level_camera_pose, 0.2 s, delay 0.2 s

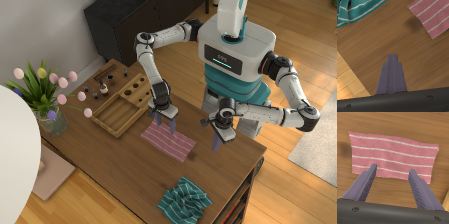R -128 1292 886, 0 100 0, -79 0 62, 68. L 85 1281 757, -16 98 -7, -42 0 91, 0. Base. Camera 2344, -7 80 60, 100 9 0
R468823471500600500421500562068 L521820439484598493458500591000 B500500500

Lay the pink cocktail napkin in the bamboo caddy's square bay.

R467839471500600500422500562068
